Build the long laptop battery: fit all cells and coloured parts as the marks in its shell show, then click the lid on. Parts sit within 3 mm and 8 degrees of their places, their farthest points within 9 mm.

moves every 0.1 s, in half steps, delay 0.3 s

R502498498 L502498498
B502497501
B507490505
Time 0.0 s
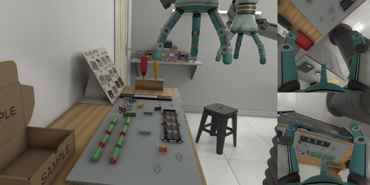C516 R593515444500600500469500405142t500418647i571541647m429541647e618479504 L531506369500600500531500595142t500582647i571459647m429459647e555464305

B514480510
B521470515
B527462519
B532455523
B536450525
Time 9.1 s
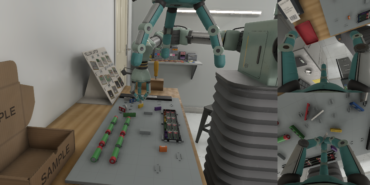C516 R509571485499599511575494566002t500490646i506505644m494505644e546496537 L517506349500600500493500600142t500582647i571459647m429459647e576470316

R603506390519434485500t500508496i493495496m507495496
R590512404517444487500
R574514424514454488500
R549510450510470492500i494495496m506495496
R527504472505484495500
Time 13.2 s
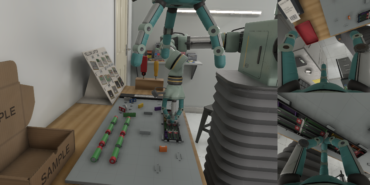C516 R538581454499600494511507599001t500490646i506506644m494506644e542507526 L517506349500600500493500600142t500582647i571459647m429459647e575470316

Rt500498500i502501500m498501500
Rt500497500i503502500m497502500
Rt500496500i504502500m496502500
Rt500495500i506502501m494502501
Rt500495500i506502501m494502501
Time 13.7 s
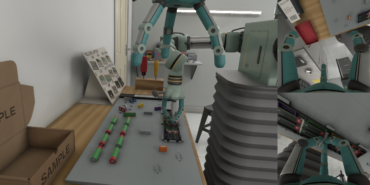C516 R538581454499600494511507599007t500487646i508507645m492507645e542507526 L517506349500600500493500600142t500582647i571459647m429459647e575470316

Rt500495501i504501502m496501502
Rt500495501i503500501m497500501
Rt500495502i502500501
Rt500494502m499500500
R502496502
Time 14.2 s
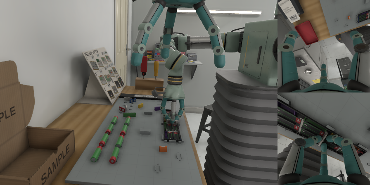C516 R538581454499600494511506599018t500484645i515509646m485509646e542507526 L517506349500600500493500600142t500582647i571459647m429459647e575470316

R502492502
R502486502500500498500
R502478500506500499500t500501500
R502474498513498498500t500503499
R502480498512498500500
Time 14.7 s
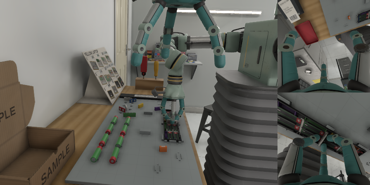C516 R538580454500600493511507599023t500478647i516509647m484509646e542506526 L517506349500600500493500600142t500582647i571459647m429459647e575470316

R502488498t500502500
hold
hold
hold
R502494502t500505500i496498500m503498500
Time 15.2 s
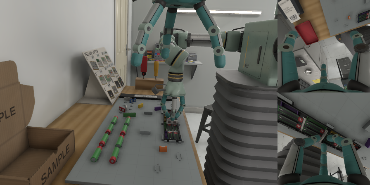C516 R538577453500600500510500599021t500481647i516509647m484509646e541502522 L517506349500600500493500600142t500582647i571459647m429459647e575470316

R502492502m504498500
Rt500506500i495497500m504498500
Rt500506500i495497500m504498500
R504500503t500506500i495497500m504498500
R504504503t500506500i495497500m504498500
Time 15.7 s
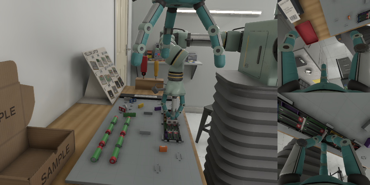C516 R538576453500600500510500599012t500487647i512507647m487507646e541501522 L517506349500600500493500600142t500582647i571459647m429459647e575470316

R504510503t500505500i495497500m504497500
R502516500i495497500m504497500
R502516500t500503499m505497500
R502514500t500505498i495497497m504498498
R504512503t500508496i490493493m509495494
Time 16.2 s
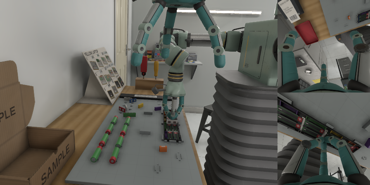C516 R538578454500600500510500599000t500493648i507504648m492505647e541503522 L517506349500600500493500600142t500582647i571459647m429459647e575470316

R504514503t500514492i481488487m517490488
Rt500524484i469481473m529482475
Rt500524484i470480473
R503512505
hold
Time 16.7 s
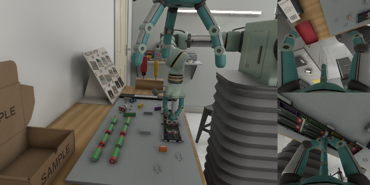C516 R538579453500600499510501599000t500497646i505506648m494506647e541503522 L518506349500600500493500600142t500582647i571459647m429459647e575470316

hold
R503498505t500519487i474482477m524483479
R503484505t500505495i488490489m511491490
R504474503t500489500i505500497m495501498
R502466502t500487500i512505499m489505500
R501464508500498500500t500487502
R493464519500494500500t500492501i508504502m493504502
R479474541500488500500
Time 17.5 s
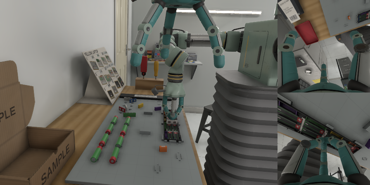C516 R538576453500600500510500599002t500491645i507505645m492505645e541501522 L517506349500600500493500600142t500582647i571459647m429459647e575470316

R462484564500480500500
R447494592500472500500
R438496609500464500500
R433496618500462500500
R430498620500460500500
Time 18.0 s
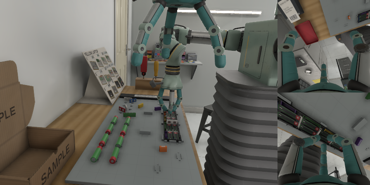C516 R533571461500600500501500600023t500480646i517509647m483509646e544496531 L517506349500600500493500600142t500582647i571459647m429459647e575470316

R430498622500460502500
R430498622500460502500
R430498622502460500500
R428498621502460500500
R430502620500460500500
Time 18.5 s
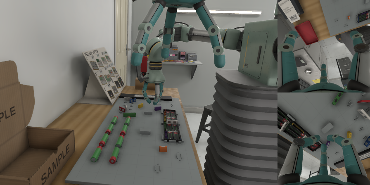C516 R517571488500600499472501596023t500480646i517509647m483509647e553492548 L517506349500600500493500600142t500582647i571459647m429459647e576470316

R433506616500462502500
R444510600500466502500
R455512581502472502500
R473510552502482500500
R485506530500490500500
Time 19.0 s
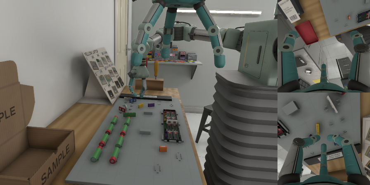C516 R501572514501600499445501583023t500480646i517509647m483509647e557492553 L517506349500600500493500600142t500582647i571459647m429459647e576470316

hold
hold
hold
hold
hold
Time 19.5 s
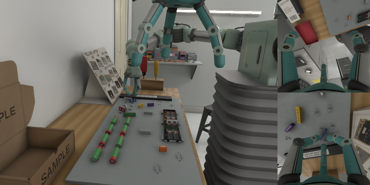C516 R496574523501600500436501577023t500480646i517509647m483509647e556494553 L517506349500600500493500600142t500582647i571459647m429459647e576470316

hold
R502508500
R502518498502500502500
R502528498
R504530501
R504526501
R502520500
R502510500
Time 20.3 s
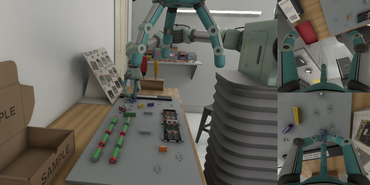C516 R496578523500600500436500577023t500480646i517509647m483509647e556496553 L517506349500600500493500600142t500582647i571459647m429459647e576470316

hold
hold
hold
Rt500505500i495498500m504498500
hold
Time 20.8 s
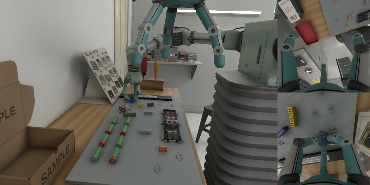C516 R496581523500600500436499577023t500480646i517509647m483509647e556498553 L517506349500600500493500600142t500582647i571459647m429459647e576470316

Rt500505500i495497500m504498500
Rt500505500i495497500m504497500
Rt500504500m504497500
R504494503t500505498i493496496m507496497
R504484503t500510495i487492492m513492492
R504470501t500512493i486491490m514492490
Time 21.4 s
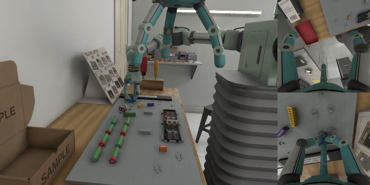C516 R496581523500600500436499577009t500488647i510506647m489506647e556498553 L517506349500600500493500600142t500582647i571459647m429459647e576470316

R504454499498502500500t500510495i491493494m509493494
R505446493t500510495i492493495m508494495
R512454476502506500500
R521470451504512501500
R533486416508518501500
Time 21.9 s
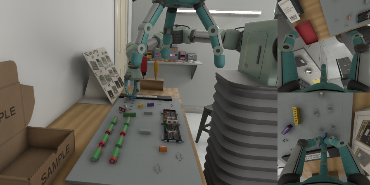C516 R496574523500600500437500577001t500489646i506505645m493505645e556494554 L517506349500600500493500600142t500582647i571459647m429459647e576470316

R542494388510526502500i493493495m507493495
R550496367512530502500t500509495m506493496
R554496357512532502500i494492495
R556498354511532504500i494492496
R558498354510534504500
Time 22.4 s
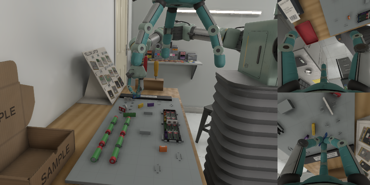C516 R503571504499600506449494586002t500489646i506505645m493504645e552490546 L517506349500600500493500600142t500582647i571459647m429459647e576470316

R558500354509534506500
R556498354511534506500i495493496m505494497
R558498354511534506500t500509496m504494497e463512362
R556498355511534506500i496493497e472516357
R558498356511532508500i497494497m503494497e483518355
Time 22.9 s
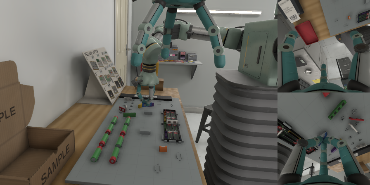C516 R515571471498599515473485595002t500489646i506504645m493504645e542489523 L517506349500600500493500600142t500582647i571459647m429459647e575470316

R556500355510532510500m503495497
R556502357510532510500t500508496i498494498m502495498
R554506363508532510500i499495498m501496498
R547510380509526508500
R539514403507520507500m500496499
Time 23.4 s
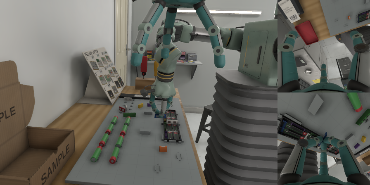C516 R527571438497597525499475597002t500488646i506504645m493504645e539492489 L517506349500600500493500600142t500582647i571459647m429459647e575470316

R525510439503514505500
R516506468501508504500m501495498
hold
R504500499i499494498
Rt500509495
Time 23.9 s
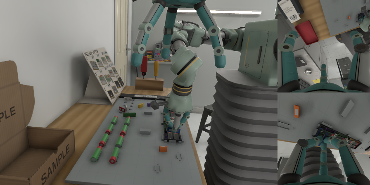C516 R534574418497595530515471594003t500488646i506504645m492504645e543496467 L517506349500600500493500600142t500582647i571459647m429459647e575470317

hold
hold
Rt500510495i498493497m502494498
Rt500511495i497493497
hold
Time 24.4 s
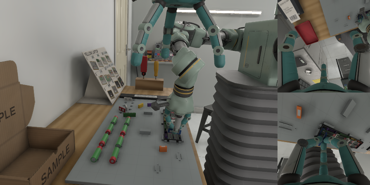C516 R535574417497595530515471594002t500488646i506504645m493504645e544496466 L517506349500600500493500600142t500582647i571459647m429459647e575470317

hold
R502502502t500510495i498493498
R502508502498500500500i498494498
R504514503t500509495i499494498m501495498
R503516505
R502514502t500508496i499495498m501496499
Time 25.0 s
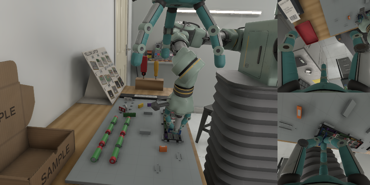C516 R535575417497595530515471594002t500489646i506504645m493504645e544497466 L517506349500600500493500600142t500582647i571459647m429459647e575470317

R502512502
R506508501496498497500i499494498
R510506504495498495500
R508504503494498491500t500507497i494496496m506497496
R504502503492500488500
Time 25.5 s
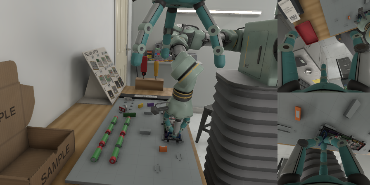C516 R534578417497596529515471595002t500488646i506504645m493504645e543499467 L517506349500600500493500600142t500582647i571459647m429459647e575470317

R500502498492496488500
R499502494489494492500
R498504498478494498500
R501504508467498504500i493495496e480530580
R503504517456500507500m506494496e477542608
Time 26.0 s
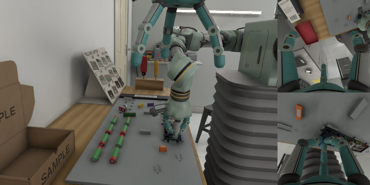C516 R535579417503597524511476596002t500489646i506505645m494505645e542501470 L517506349500600500493500600142t500582647i571459647m429459647e575470316

R504506521456502507500t500506497e483546609
R503504515469502505500e492540580
Rm506495497e498520536
R504498503i494495496
hold
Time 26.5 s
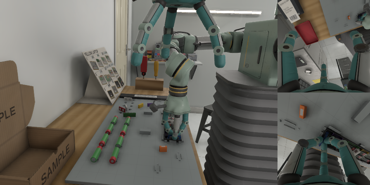C516 R535581418500600498510502599002t500489646i506505645m493505645e538509490 L517506349500600500493500600142t500582647i571459647m429459647e575470317

Rt500506497
Rt500504498i496496498m504497498
Rt500501499i499499499m501499499
Rt500499500i501500500m499500500
Rt500498500i502501500m498501500
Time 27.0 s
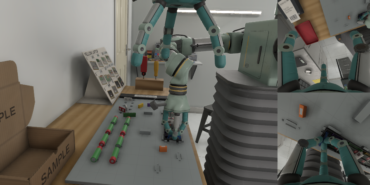C516 R535581419500600494511506599002t500489646i506505645m493505645e538509491 L517506349500600500493500600142t500582647i571459647m429459647e575470316

Rt500497500i503502500m497502500
Rt500496500i504502500m496502500
Rt500495500i507503501m494503501
Rt500497500m495502501
Ri505502501m496502501
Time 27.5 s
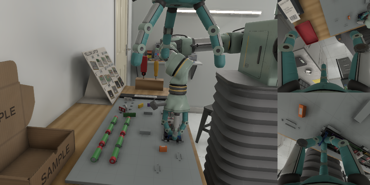C516 R535581419500600494511506599008t500486646i508506645m491506645e538509491 L517506349500600500493500600142t500582647i571459647m429459647e575470316

hold
hold
Rm499500500
R502494502
R502490502
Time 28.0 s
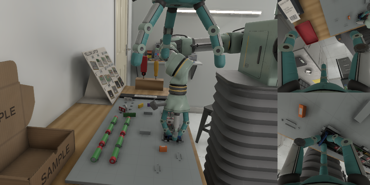C516 R535581419500600494511506599020t500482646i516510647m485509647e538509491 L517506349500600500493500600142t500582647i571459647m429459647e575470316

R502484500
R502478498506500499500
R503474496510500500500
R503480496510500500500
R500488498
hold
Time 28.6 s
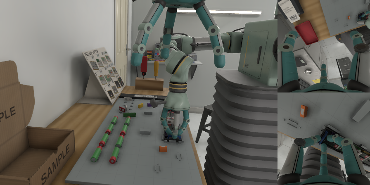C516 R535578418500600497511503599021t500482646i516510647m484509646e538506489 L517506349500600500493500600142t500582647i571459647m429459647e575470316

hold
hold
R504494503t500505500i496497500m504498500
R504492503
Rt500505500i496497500m504497500
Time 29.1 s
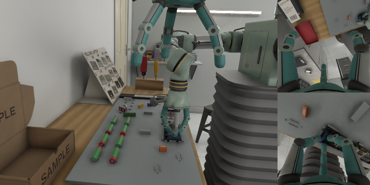C516 R535577418500600500511500599021t500482646i516510647m484509646e538505487 L517506349500600500493500600142t500582647i571459647m429459647e575470316

Rt500505500i495497500m504497500
R502500500t500505500i495497500m504497500
R502502500t500505500i495497500m505498500
R502510500t500505500i495497500m505498500
R502514502t500505500i495497500m505497500
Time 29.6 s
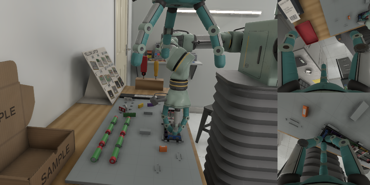C516 R535576418500600500511500599006t500490647i509505647m490506647e538504487 L517506349500600500493500600142t500582647i571459647m429459647e575470316

R504516503t500503498i495497497m504497497
R504514503t500505497i493496496m506496496
R504516503t500506497m507496496
R504516503t500506498
Rm506497498
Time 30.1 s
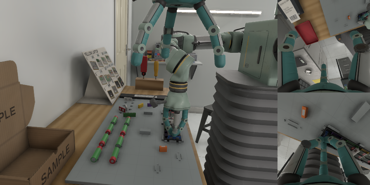C516 R534578418500600499511501599000t500493647i506503647m493504647e539506487 L518506349500600500493500600142t500582647i571459647m429459647e575470316

Rt500505498
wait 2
R504504503t500503498i496499498m504498498
R504490503t500496498i502503499m498502499
R504478503t500489499i509507500m492505500
R504468503t500488500i511507500m490506500
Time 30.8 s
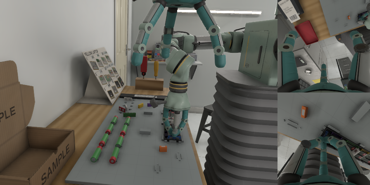C516 R534578418500600499511501599000t500493647i506503647m493503647e539506487 L518506349500600500493500600142t500582647i571459647m429459647e575470317

R500464510500504500500
R492464521500508500500
R478474545500520500500i502501500
R461484570500532500500
R444492598500546500500t500501500i500499500
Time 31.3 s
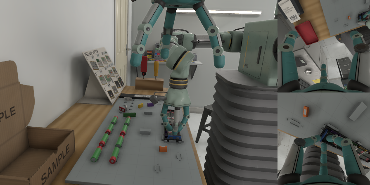C516 R534573419500600500512500599022t500480647i516510647m484509646e538502489 L517506349500600500493500600142t500582647i571459647m429459647e575470316

R433496616500556500500
R429498628500560500500
R428498632500562500500e511510601
R426498631502562500500e518512595
R426498631502562500500
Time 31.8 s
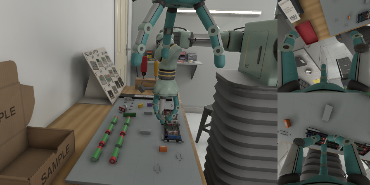C516 R523571437500600500542500591024t500481647i517510647m483510647e538501508 L517506349500600500493500600142t500582647i571459647m429459647e575470316

R426498631502562500500
R426498631500562500500
R427502629500560502500
R430506624500558502500
R441510607502550502500
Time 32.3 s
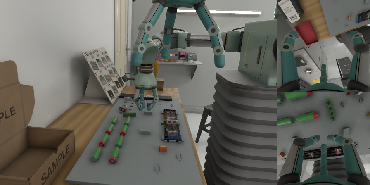C516 R506571467500600500579500561023t500481647i517510647m483510647e543502528 L517506349500600500493500600142t500582647i571459647m429459647e576470316

R452512587502542500500
R470510558500528500500
R484506534500516500500
R496500513
hold
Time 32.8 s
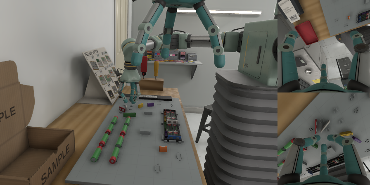C516 R491573491500600500597500525023t500481647i517510647m483510647e546505535 L517506349500600500493500600142t500582647i571459647m429459647e576470316

hold
hold
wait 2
R502508502500504502500
R500520502500506502500
R501530504
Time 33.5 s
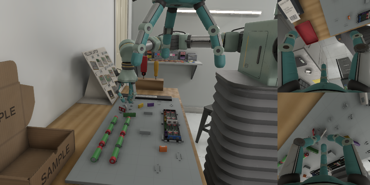C516 R490574494500600500598500521023t500481647i517510647m483510647e546505536 L517506349500600500493500600142t500582647i571459647m429459647e576470316

R500530502
R502526502500502500500
R504520501
hold
hold
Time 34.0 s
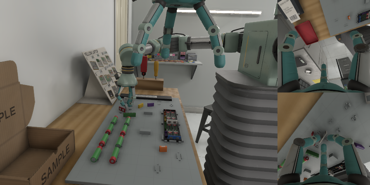C516 R489580494500600500598500518023t500481647i517510647m483510647e546509535 L517506349500600500493500600142t500582647i571459647m429459647e576470316

R502498502
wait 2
Rt500504500i496498500m504498500
Rt500505500
Rt500505500i496498500m504497500
Rt500505500i496497500m505497500
